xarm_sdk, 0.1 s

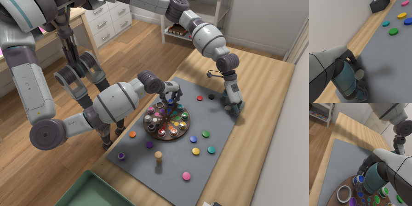R 563 89 62, 1 1 -100, 42 91 1, 23, tips 21 35 153, 30 78 155, 6 79 154. L 844 232 11, 0 0 -100, -82 57 0, 28, tips 24 -25 133, 25 -91 135, 9 -54 93. Base. Camera 930 -486 846, -42 50 -76, 82 56 -8
right.set_servo_cartesian([562.7, 88.7, 62.3, 179.5, 0.3, 155.3])
right.set_gripper_position(164)
right.move_thumb(21.1, 35.2, 153.0)
right.move_index(29.9, 78.4, 154.9)
right.move_middle(5.5, 78.6, 154.0)
left.set_servo_cartesian([844.1, 231.8, 11.3, -179.9, -0.1, -124.7])
left.set_gripper_position(198)
left.move_thumb(23.8, -24.8, 133.3)
left.move_index(24.6, -91.4, 135.1)
left.move_middle(8.7, -54.4, 93.0)
base.move(0.0, 0.0, 0.0)

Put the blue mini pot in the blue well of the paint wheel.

right.set_servo_cartesian([562.8, 88.9, 55.6, 179.4, 0.4, 155.3])
right.set_gripper_position(58)
right.move_thumb(23.1, 51.4, 148.9)
right.move_index(29.3, 67.1, 151.6)
right.move_middle(5.8, 74.0, 152.4)
left.set_servo_cartesian([844.1, 231.8, 11.4, -180.0, -0.1, -124.6])
left.set_gripper_position(199)
left.move_thumb(23.9, -24.6, 133.3)
left.move_index(24.6, -91.6, 135.2)
left.move_middle(8.7, -54.5, 93.1)
base.move(0.0, 0.1, 0.0)
